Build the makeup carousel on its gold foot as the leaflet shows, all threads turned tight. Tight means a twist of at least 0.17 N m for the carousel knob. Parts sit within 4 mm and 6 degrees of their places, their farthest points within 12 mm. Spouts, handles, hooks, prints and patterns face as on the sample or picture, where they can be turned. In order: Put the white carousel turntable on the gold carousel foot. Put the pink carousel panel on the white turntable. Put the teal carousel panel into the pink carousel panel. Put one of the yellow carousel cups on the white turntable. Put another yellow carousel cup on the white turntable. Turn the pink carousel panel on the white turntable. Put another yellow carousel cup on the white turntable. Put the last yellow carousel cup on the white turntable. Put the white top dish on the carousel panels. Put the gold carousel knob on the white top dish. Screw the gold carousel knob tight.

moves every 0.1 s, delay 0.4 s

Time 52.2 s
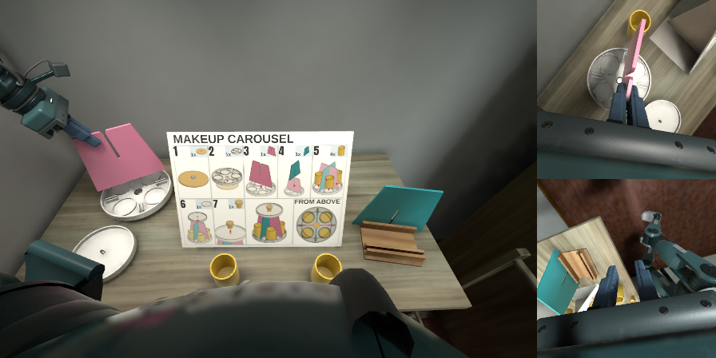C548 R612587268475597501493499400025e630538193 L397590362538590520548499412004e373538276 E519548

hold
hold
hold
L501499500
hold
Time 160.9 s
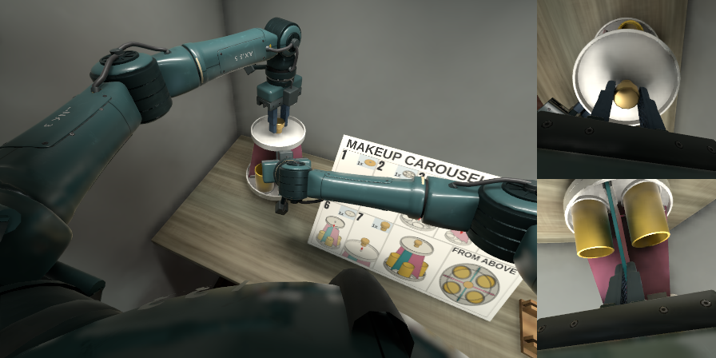C548 R508612368491557581401500490004e576560289 L509593382501600499577500564032e452540332 E519548

L500501500500554501500
L500501500500555500500
L500501500500555500500
L500501500500554500500
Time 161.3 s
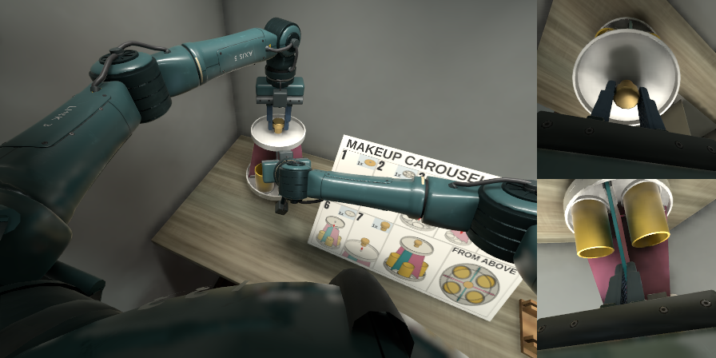C548 R508612368492557581401500490004e576560289 L509593382501600499599499489032e452540332 E519548

L500501500500554500500
L500501500500555500500
L501501500500554500500
L501501500500554500500
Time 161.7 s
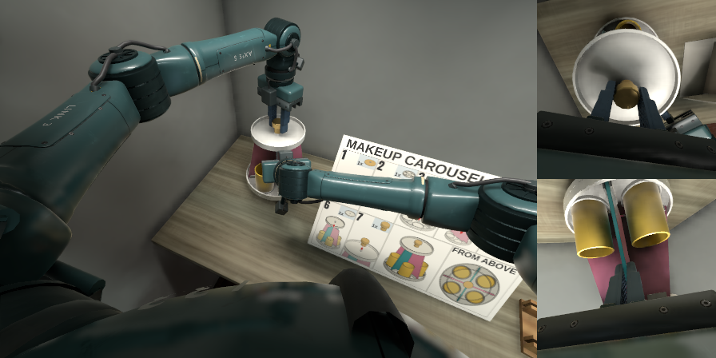C548 R508612368492557582401500490004e576560289 L508593382501600499560499420032e451539332 E519548

L500501500499554500500
L500501500499554500500
L500501500500554500500
L500501500500555500500
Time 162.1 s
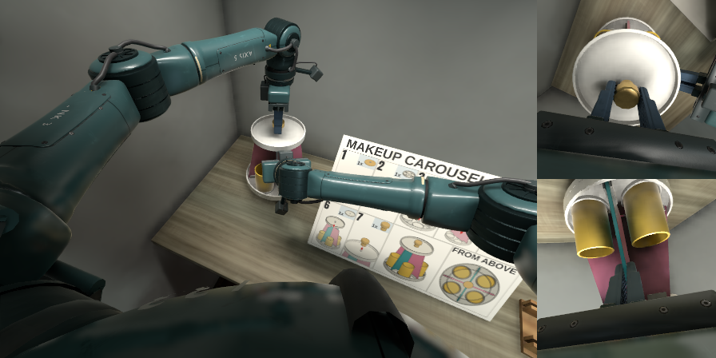C548 R508612368492557582401500490004e576560289 L509593382501600499483499401032e451539332 E519548

L500501500499555500500
L500501500499554500500
L500501500500554500500
L500501500500553500500
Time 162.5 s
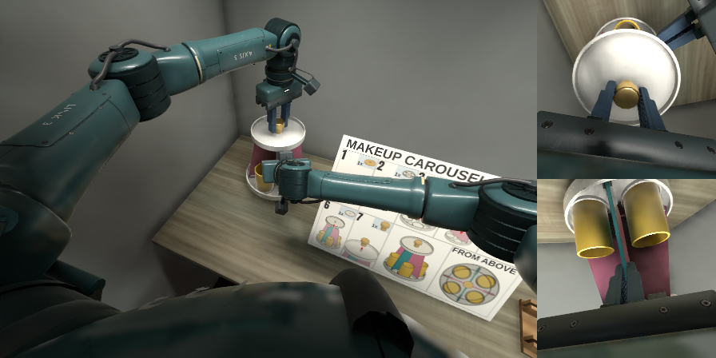C548 R508612368492557581401500490004e576560289 L509593382501600499417500445032e452539332 E519548

L500501500499545500500
L500501500500535500500
L500501500500520500500
hold
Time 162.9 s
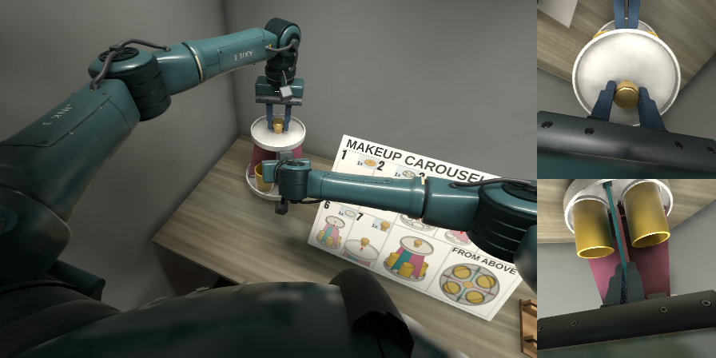C548 R508612368492557581401500490004e576560289 L509593382501600499402501522032e452539332 E519548

L500501500500501500500
hold
L500501500500498500510
L500501500500487500509
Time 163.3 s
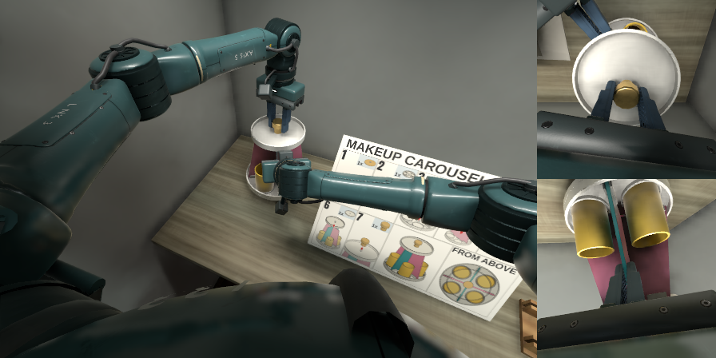C548 R508612368492557581401500490004e576560289 L509593382501600499420501561032e452539332 E519548

L500501500500473500500
L500499500500459500500
L500499500500450500500
L500500500500447500500
L500500500500446500500
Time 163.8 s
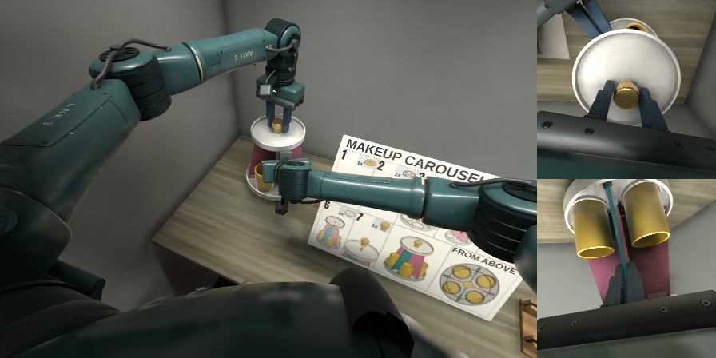C548 R508612368491557581401500490004e576560289 L509593382501600499416501554041e452539332 E519548

L500500500501446501500
L500500500501446501500
L501500500500446500500
L500500500500446500500
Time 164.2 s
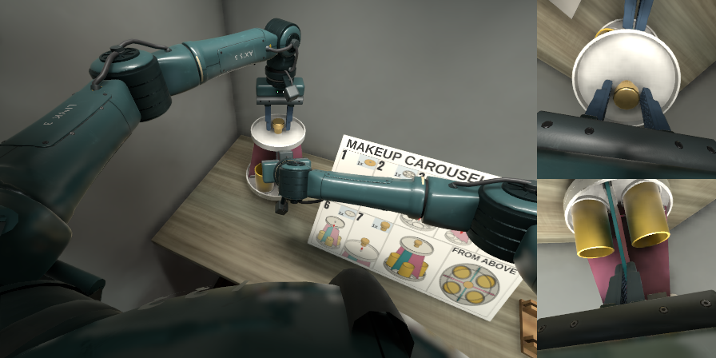C548 R508612368491557581401500490004e576560289 L509593382501600498401501488041e452539332 E519548

L500500500500446500500
L500500500501446500500
L500500500501446500500
L500500500500445500500
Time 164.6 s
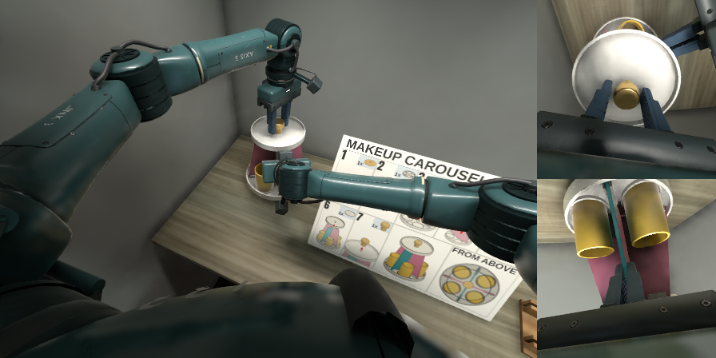C548 R508612368491557581401500490004e576560289 L509593382501600499440499420041e452539332 E519548

L500500500500446500500
L500500500500446500500
L500500500500446500500
L500500500500445501500
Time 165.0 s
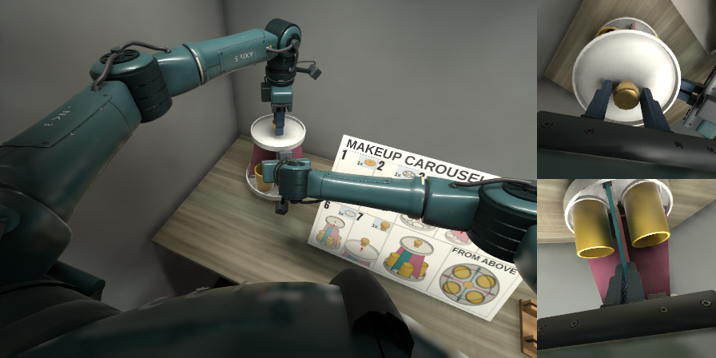C548 R508612368491557581401500490004e576560289 L509593382501600499517499402041e452540332 E519548

L500500500500446501500
L500500500501446500500
L499500500501446500500e498496501
L500500500500446500500
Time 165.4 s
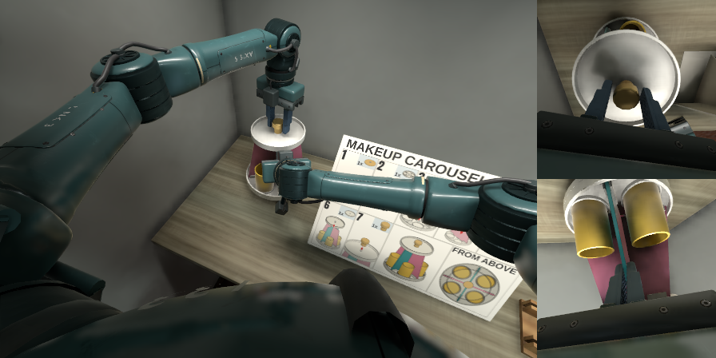C548 R508612368491557581401500490004e576560289 L509593382501600499583498445041e452540332 E519548

L500499500500445500500
L500500500500447500500
L500500500500455501500
L500500500500465501488
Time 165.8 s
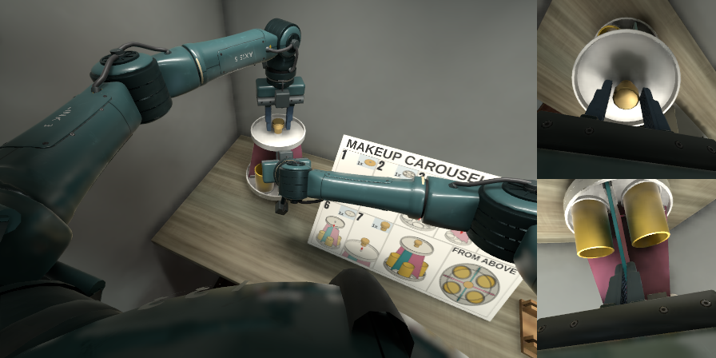C548 R508612368491557581401500490004e577560289 L509593382501600499598499522041e452539332 E519548

L500500500500480500500
L500500500500493500500
hold
L500500500500500500500
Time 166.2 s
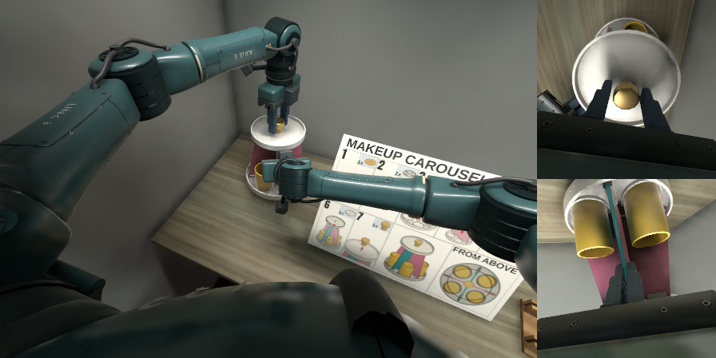C548 R508612368491557581401500490004e577559289 L509593382501600499555501583041e452539332 E519548

L500500500500500500496
hold
L500500500500502500500
L500500500500513500500
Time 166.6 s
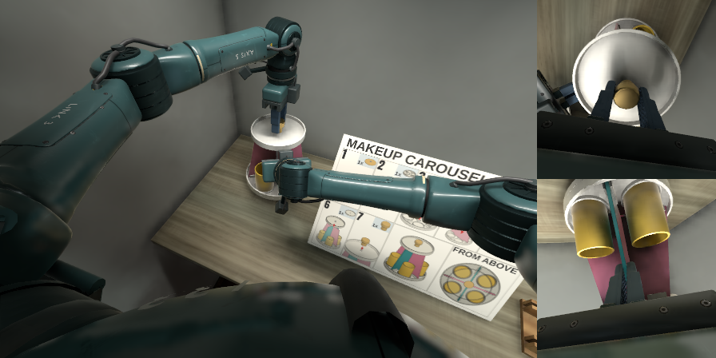C548 R508612368491557581401500490004e577559289 L509593382500600499539501592033e452539332 E519548

L500500500500526500500
L500500500500538499500
L500500500500547499500
L500500500500550500500
L500500500500551500500
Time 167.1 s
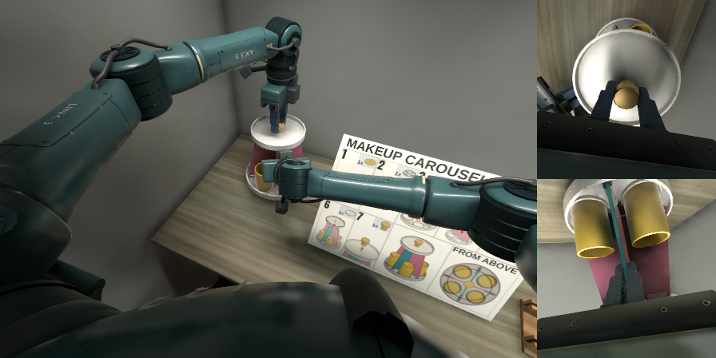C548 R508612368491557581401500490004e577560289 L509593382500600499551501586032e452539332 E519548

L500500500499552500500
L500500500499552500500
L500500500500551499500
L500500500500551499500
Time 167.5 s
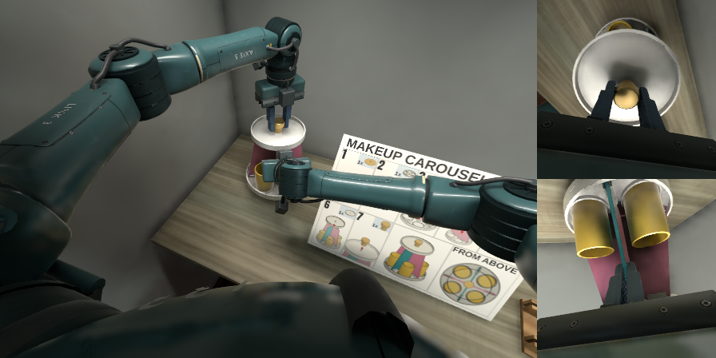C548 R508612368491557581401500490004e577559289 L509593382500600499594500534032e452539332 E519548

L500500500499551500500
L501500500499552500500
L501500500500551499500
L500500500499551499500
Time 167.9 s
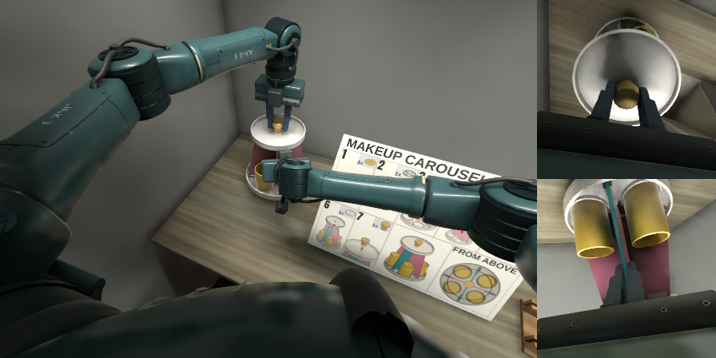C548 R508612368492557581401500490004e576559289 L508593382501600499591499459032e452538332 E519548

L500500500499552500500
L500500500499551500500
L500500499499551499500
L500500499499550499500
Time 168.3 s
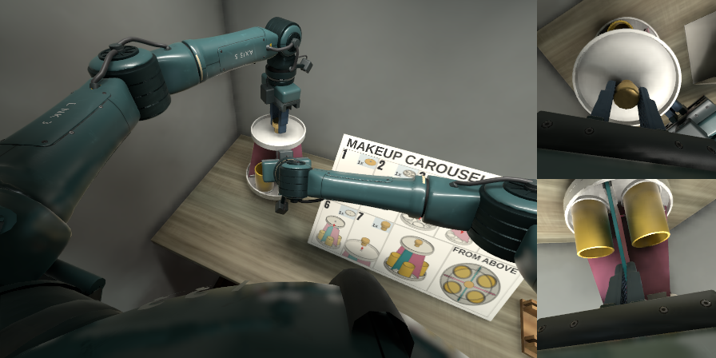C548 R508612368492557581401500490004e577559289 L509593382501600499537499407032e452538332 E519548

L500500499499545500500
L500500500499537500500
L500500500499528500500
L500500500500521500500
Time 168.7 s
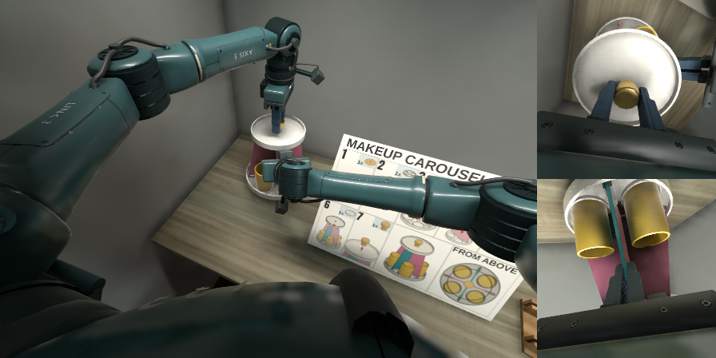C548 R508612368492557581401500490004e576560289 L508593382501600499462500407032e452538332 E519548

L500500500500518500500
L500500500500517500500
L500500500500516500500
L500500500500517500500
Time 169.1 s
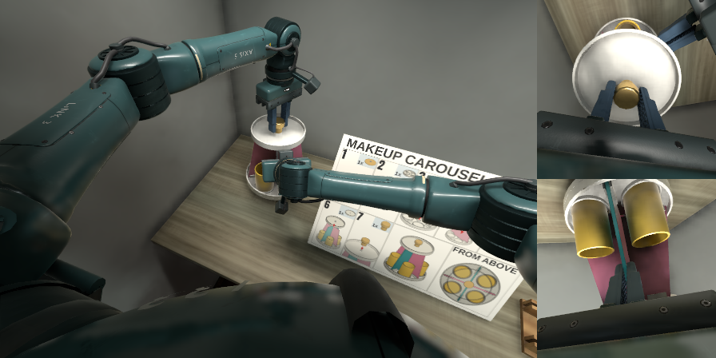C548 R508612368491557581401500490004e577560289 L509593382501600499422500437032e452538332 E519548

L500500500500517500500
L500500500500517501500
L500500500500517501500
L500500500500516500500
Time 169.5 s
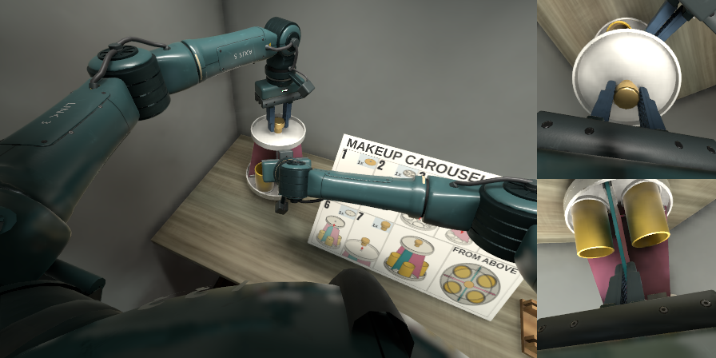C548 R508612368492557581401500490004e577560289 L509593382501600499409501459032e452538332 E519548

L500500499500512500500
L500500499500509501500
L500500500500507501500
L500500500499506500500
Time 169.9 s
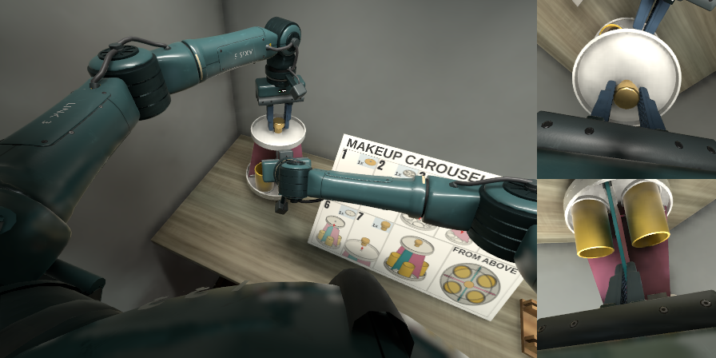C548 R508612368492557581400500490004e577560289 L509593382501600499401501483032e452538332 E519548

L500500500499506500500
L500500500500506501500
R500500500500500500500 L500500500500499500500
hold
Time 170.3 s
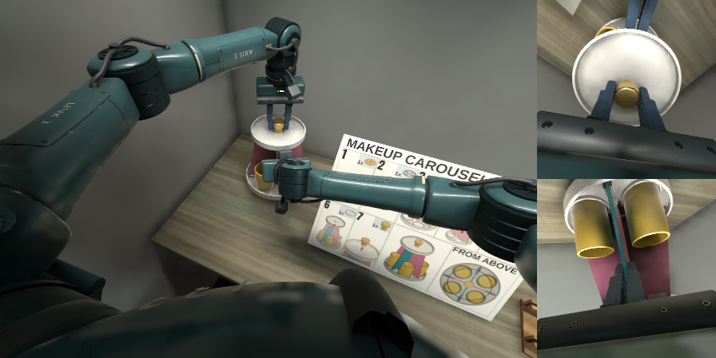C548 R508612368492557581400500490004e577560289 L509593382501600499400501495032e452538332 E519548

hold
hold
hold
R500500500500500500521 L500500500500500500518
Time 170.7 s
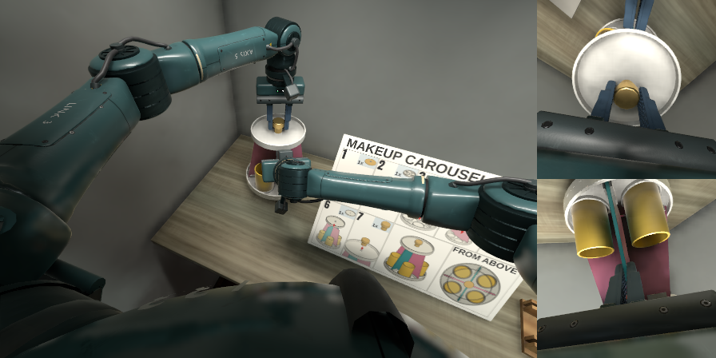C548 R508612368492557581400500490004e576560289 L509593382501600498400501497032e452538332 E519548

hold
hold
hold
hold
hold
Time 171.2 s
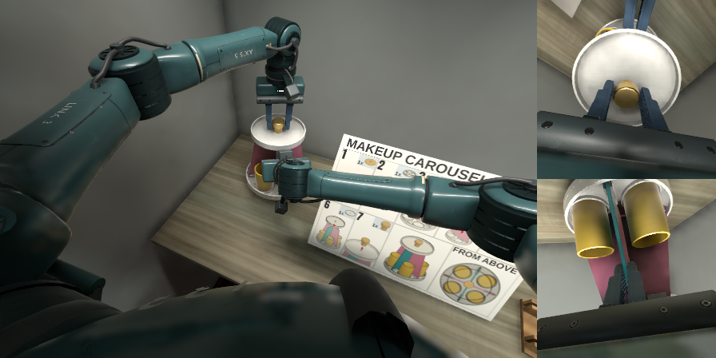C548 R508612368492557582400500490010e576560289 L509593382501600498400501497042e452538332 E519548

R500500499 L500499500
R501500492 L500492500
R502500483 L500483500
R503500471e513489499 L502473497
R504499461e512475503 L504467494
R505499457e509468505 L510468486
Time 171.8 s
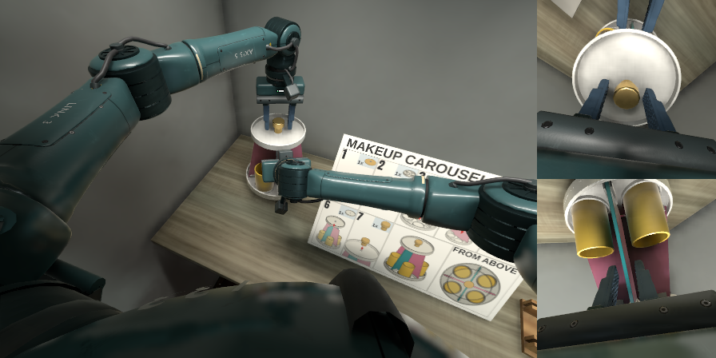C548 R508612368492557581400500490025e576560289 L509593382501600498400501497050e452538332 E519548

R505500458e502467506 L516473478
R505501467e498474505 L520475473
R503500478e497484503 L520477472
R501500488e497491502 L517482476
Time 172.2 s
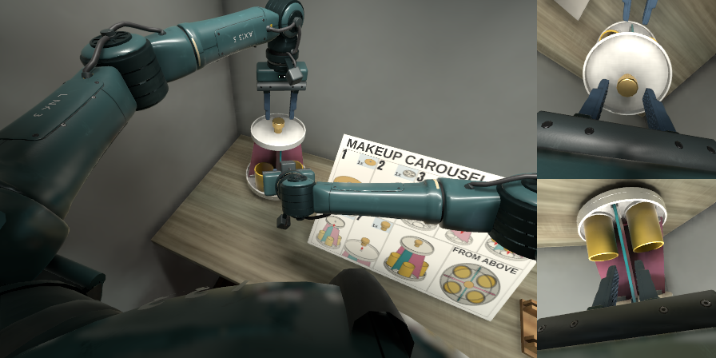C548 R509612356492557582401500490025e581555288 L509582381501600499400501497050e452533332 E519548

L511488484
L506495493
L502499498
hold
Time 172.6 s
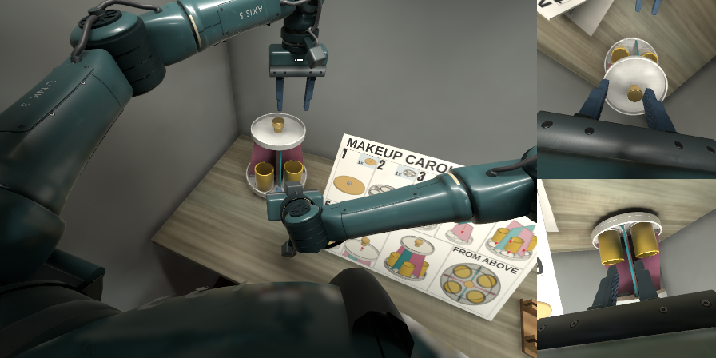C548 R511612342492557582400500490025e582544290 L517571370501600499400501497050e453528332 E519548

hold
hold
L500500500
hold
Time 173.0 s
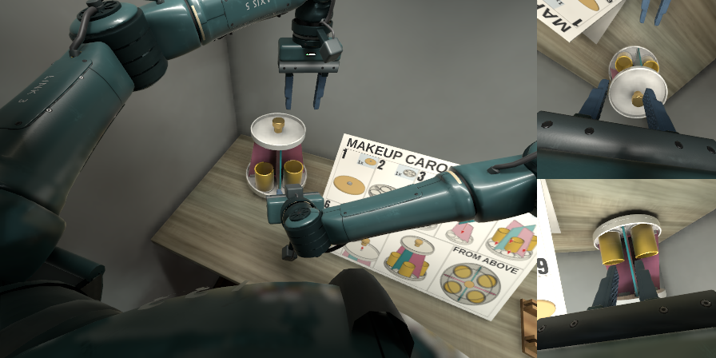C548 R511611341492557582400500490025e581543291 L520567366501600499400501497050e454526331 E519548

hold
hold
hold
hold
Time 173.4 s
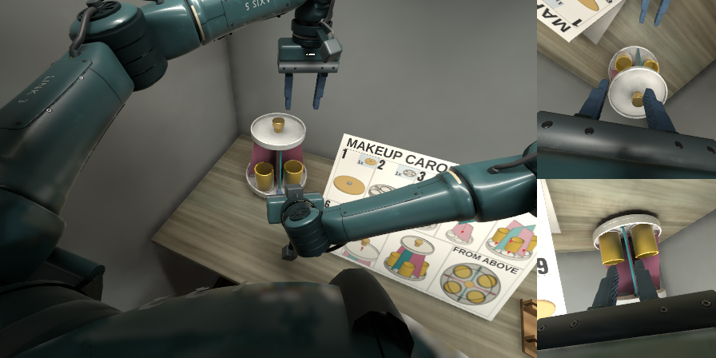C548 R511611341492557582400500490025e581543291 L520567366501600498400501497050e454526331 E519548

hold
hold
hold
hold
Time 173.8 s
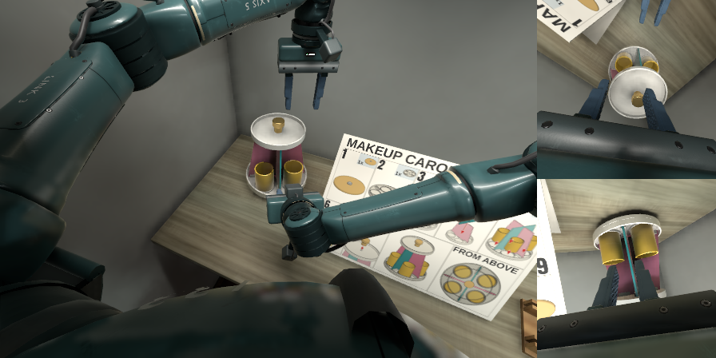C548 R511611341492557582400500490025e581543291 L520567366501600498400501497050e454526331 E519548

done
